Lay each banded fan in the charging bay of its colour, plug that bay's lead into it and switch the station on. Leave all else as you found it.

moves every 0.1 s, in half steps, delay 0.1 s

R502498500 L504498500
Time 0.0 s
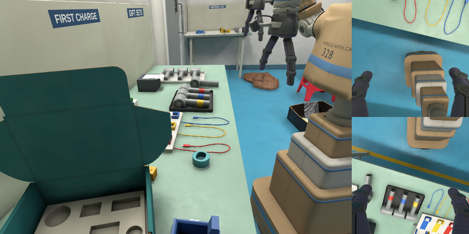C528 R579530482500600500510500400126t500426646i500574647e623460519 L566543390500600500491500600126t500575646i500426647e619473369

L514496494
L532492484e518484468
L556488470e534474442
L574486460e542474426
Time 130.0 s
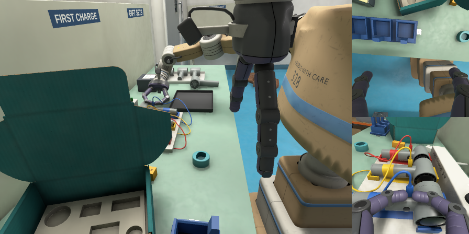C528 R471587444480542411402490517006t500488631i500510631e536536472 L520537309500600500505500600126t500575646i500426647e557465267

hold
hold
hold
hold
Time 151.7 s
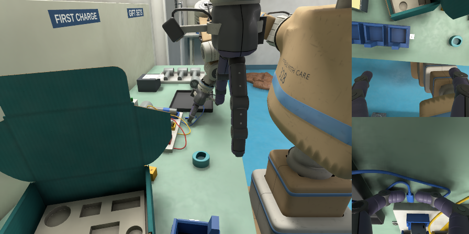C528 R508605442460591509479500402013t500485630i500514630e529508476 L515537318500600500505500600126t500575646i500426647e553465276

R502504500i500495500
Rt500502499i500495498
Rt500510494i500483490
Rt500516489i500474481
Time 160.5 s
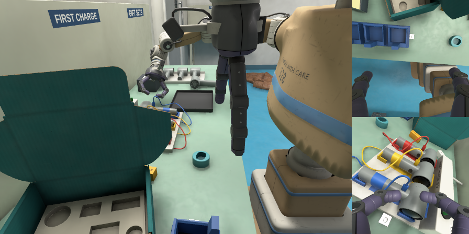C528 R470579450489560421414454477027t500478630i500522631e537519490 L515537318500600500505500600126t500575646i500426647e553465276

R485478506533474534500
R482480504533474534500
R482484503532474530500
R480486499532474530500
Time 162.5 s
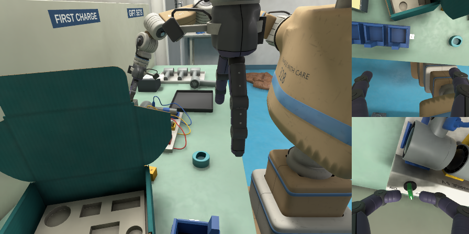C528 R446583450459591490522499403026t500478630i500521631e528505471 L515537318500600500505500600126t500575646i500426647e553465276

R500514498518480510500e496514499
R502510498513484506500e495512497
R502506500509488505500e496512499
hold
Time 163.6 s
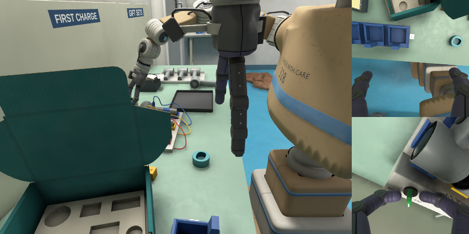C528 R445586450455589494535511407026t500478630i500521631e527507472 L515537318500600500505500600126t500575646i500426647e553465276

hold
R502498502
R502498500
hold
Rt500504500i500495500
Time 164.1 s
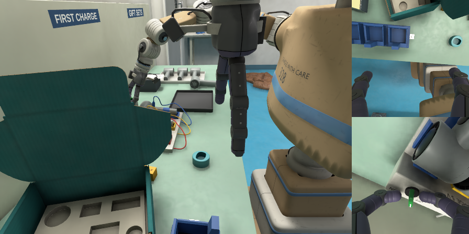C528 R445586451455589494535511407026t500478630i500521631e527507472 L515537318500600500505500600126t500575646i500426647e553465276

hold
Rt500504500i500495500
Rt500503500i500500499
Rt500503500i500501499
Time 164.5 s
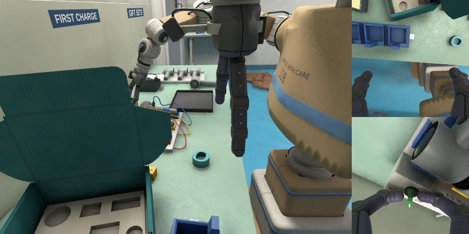C528 R445586450455589494535511407019t500483630i500518631e527507472 L515537318500600500505500600126t500575646i500426647e553465276

Rt500503500
Rt500503500
Rt500503500
Rt500505496i500488495
Rt500512491i500477487
Rt500518486i500469478
Ri500470479
R502498500498508500500t500520485i500469478
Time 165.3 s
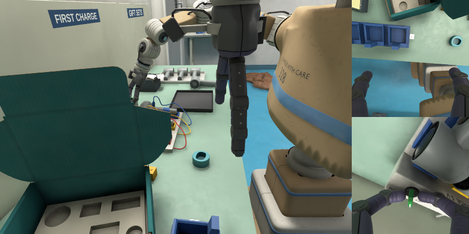C528 R445586451455589494535511407017t500485630i500519631e527507472 L515537318500600500505500600126t500575646i500426647e553465276

R502498500494520499500
R502498500488534500500t500519486
R502498500484548500500
R502498500480556499500
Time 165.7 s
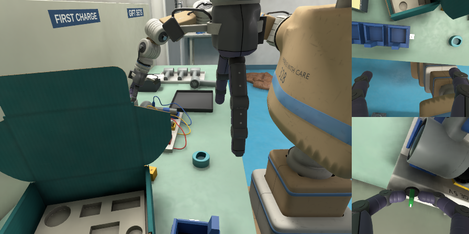C528 R445586451455589497518506402017t500486630i500519631e527508471 L515537318500600500505500600126t500575646i500426647e553465276

R502498498478560499500
R502496498478562501500t500518488i500468475
R500496498478562503500
R500496498480560503500
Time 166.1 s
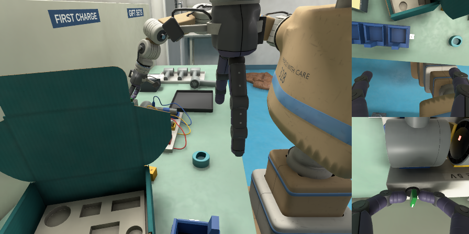C528 R446586451455589504474491404017t500487628i500520633e526510470 L515537318500600500505500600126t500575646i500426647e553465276

R497496496480558503500t500517491i500467473
R500498502482552503500t500513493i500470476
R502498500486538504500t500513494i500475483
R500498500492522503500
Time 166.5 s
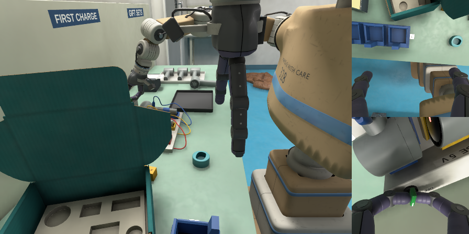C528 R445586451456589510439478424003t500492625i500512628e524513466 L515537318500600500505500600126t500575646i500426647e553465276

R500498500496510503500
Rt500513491i500474480
R498500502498502500500
hold
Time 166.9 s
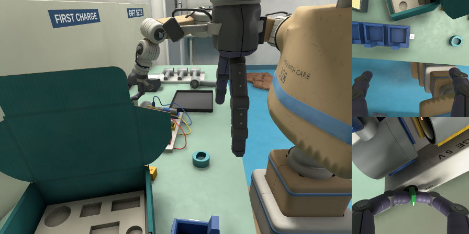C528 R446585451456589511436477427003t500492626i500512630e524513466 L515537318500600500505500600126t500575646i500426647e553465276

hold
hold
Rt500507496i500485491
R500498500t500500501i500499500
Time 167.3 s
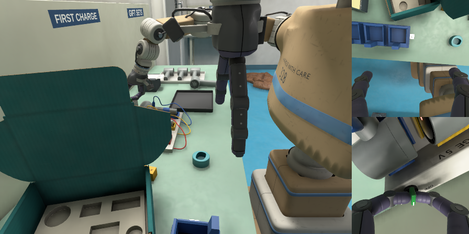C528 R446585451456589511436477427003t500492626i500512630e524513465 L515537318500600500505500600126t500575646i500426647e553465276

R500496502t500498500i500502500
R500492502t500496500i500504500
R502482502500498500500t500489502i500510500
R508466499502494500500t500478504i500524504
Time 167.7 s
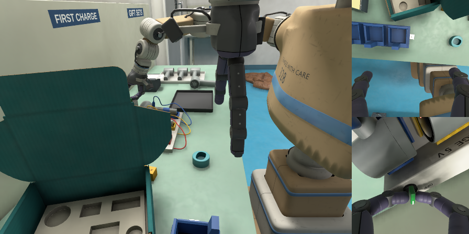C528 R445584451456589510436477427013t500487627i500516630e524512466 L515537318500600500505500600126t500575646i500426647e553465276

R520448497504490499500t500477510i500522509e509466507
R534438495506486499500t500483509e514458516
R550436493506484499500i500506504e522456529
R565440489508484499500t500497502e529452532
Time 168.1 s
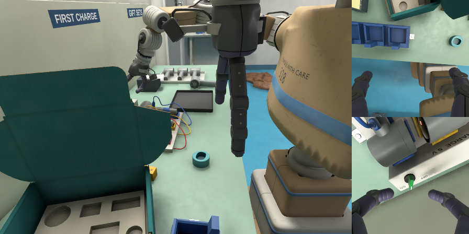C528 R449574450455589510441479422057t500464636i500538638e526506468 L515537318500600500505500600126t500575646i500426647e553465276

R577448487508484497500e534442529
R583458486508484497500e540436525
R581470487508484497500e537446521
R573482490508486497500t500498501e530460514
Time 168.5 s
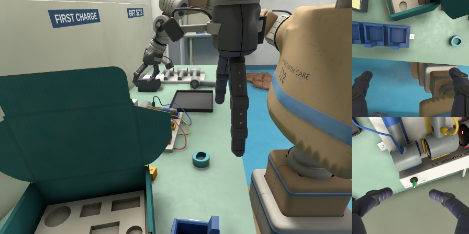C528 R465565448454588510451484414059t500463637i500538639e534494476 L515537318500600500505500600126t500575646i500426647e553465276

R553490492505488495500e521470507
R536496495e514480502
R518498496502496498500
hold
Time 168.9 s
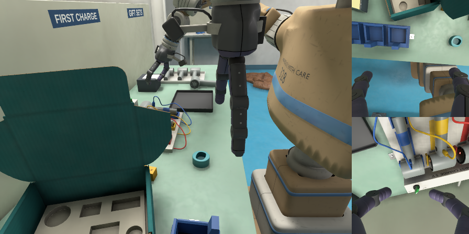C528 R475563446455589509457488411060t500461638i500538639e540487478 L515537318500600500505500600126t500575646i500426647e553465276

hold
hold
R500508500499494494500t500508494i500488492
R498518498500488486500t500512492
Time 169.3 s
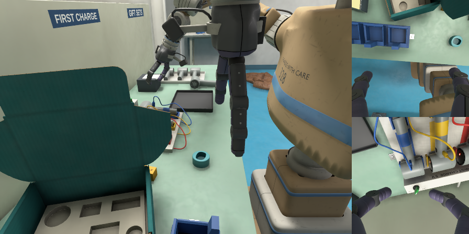C528 R475563446456589509458488410060t500461638i500538638e540487478 L515537318500600500505500600126t500575646i500426647e553465276

R494530499501482478500i500489494
R490536499502478473500i500493498
R490542497502474471500t500502499
R492544497502474471500t500502499
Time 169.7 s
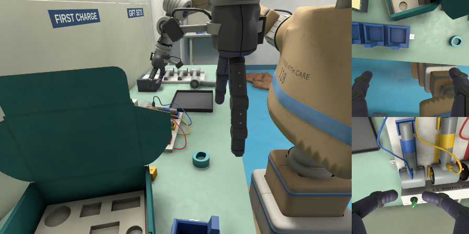C528 R473571446471595505470495405035t500473630i500524631e536490475 L515537318500600500505500600126t500575646i500426647e553465276

R494544499501478478500t500503500
R496544499501484482500t500504500
R498546498501490490500
R500550500
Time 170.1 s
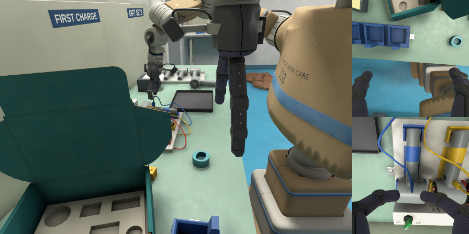C528 R472581445486599502483500401029t500477630i500523631e530496467 L515537318500600500505500600126t500575646i500426647e553465276

R502540502
R502528500
R502510500
hold
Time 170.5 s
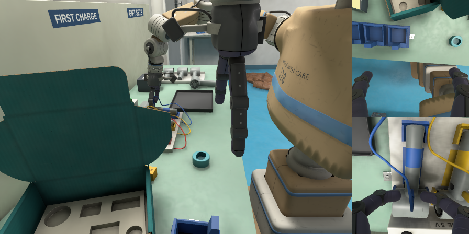C528 R471589445487599502484500401028t500478630i500523631e527501467 L515537318500600500505500600126t500575646i500426647e553465276

hold
hold
R502496498t500503500i500495500
R501494496
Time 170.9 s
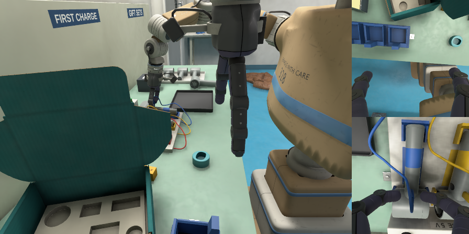C528 R471589445486599502484500401027t500478630i500522631e527502467 L515537318500600500505500600126t500575646i500426647e553465276

Rt500503500i500495500
R502494500t500503500i500495500
Rt500503500i500495500
Rt500503500i500495500
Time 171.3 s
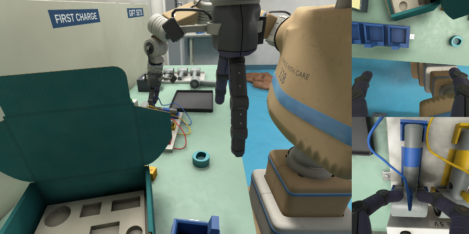C528 R471588445486599502484500401018t500482630i500516631e527501467 L515537318500600500505500600126t500575646i500426647e553465276

R502498500t500504500i500495500
Rt500504500i500495500
Rt500504500i500495500
Rt500504500i500494500
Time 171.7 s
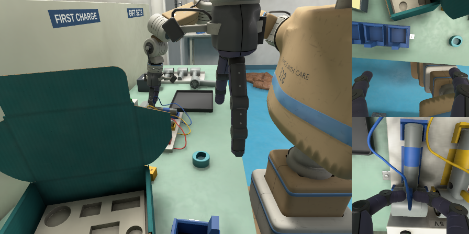C528 R471588445486599502484500401008t500486630i500511631e527501467 L515537318500600500505500600126t500575646i500426647e553465276

Rt500504500i500500499
Rt500500499i500498499
Rt500506495i500488492
R502502500t500513490i500477483
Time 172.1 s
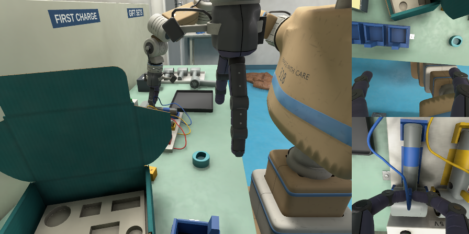C528 R471588445486599502484500401004t500488630i500509631e527501466 L515537318500600500505500600126t500575646i500426647e553465276

R502504500t500518486i500471475
R502504502i500473477
R502506502t500518487i500472477
R502508502
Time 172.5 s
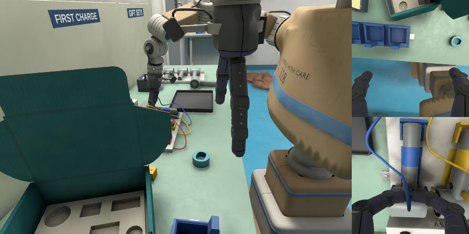C528 R471589444486599502484500401002t500490629i500508630e527502466 L515537318500600500505500600126t500575646i500426647e553465276

R502510502
hold
hold
R502512502
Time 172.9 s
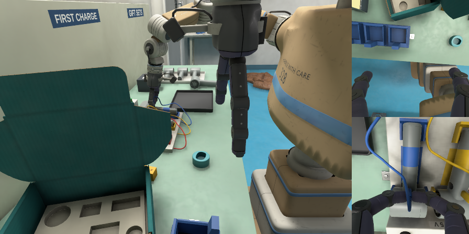C528 R471589444486599502484500401002t500490629i500508630e527502466 L515537317500600500505500600126t500575646i500426647e553465276

R502514502
R502516502
R502518502
hold
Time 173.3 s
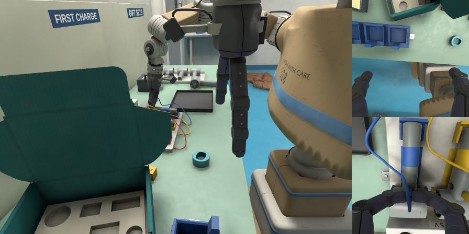C528 R471589444486599502484500401002t500490628i500508629e527502466 L516537317500600500505500600126t500575646i500426647e553465276

hold
R502510502t500510494i500483490
R504504501t500501500i500499500
R504500501t500498500i500502500
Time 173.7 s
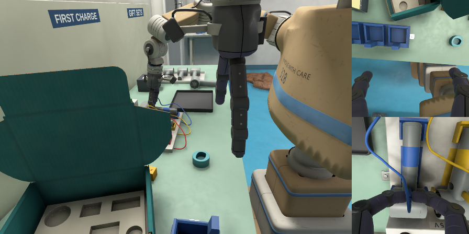C528 R471589444486599502484500401002t500489628i500508629e527502466 L515537317500600500505500600126t500575646i500426647e552465276

R504498501t500496500i500504500e499494494
Rt500489501i500512501
R504494501t500478502i500527501
R504484501t500479508i500527509
